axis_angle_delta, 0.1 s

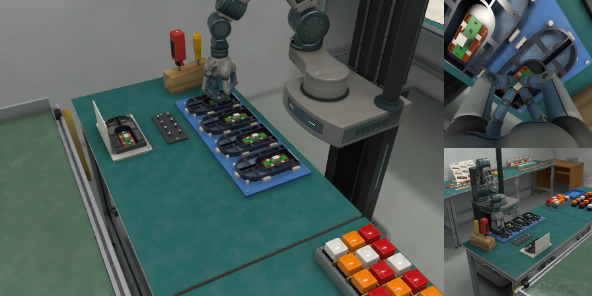R 311 -252 843, 0 0 -100, -4 -100 0, 15, tips 0 -17 156, 19 0 155, 0 17 156, -19 0 156. Base. Camera 936 941 1675, -37 -69 -62, -88 47 -1

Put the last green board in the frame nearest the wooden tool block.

position: 0.0 0.0 0.0; gripper: 2.1; thumb: 0.0 -0.2 0.0; index: 0.2 0.0 0.2; middle: 0.0 0.3 0.1; ring: -0.1 0.0 0.1
base: 0.0 0.0 0.0
